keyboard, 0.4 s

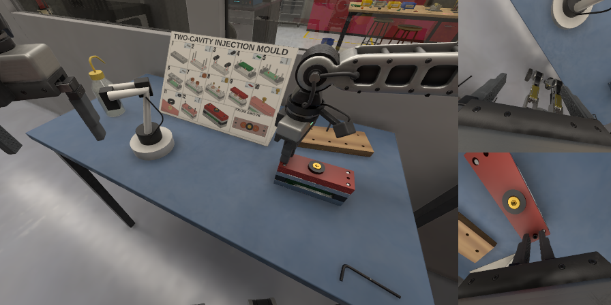R 146 323 309, 0 100 0, -63 0 -78, 18. L -269 182 212, 0 100 0, 97 0 26, 110. Base. Camera 1253, 0 71 70, 100 0 0

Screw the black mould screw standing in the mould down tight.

R> x18
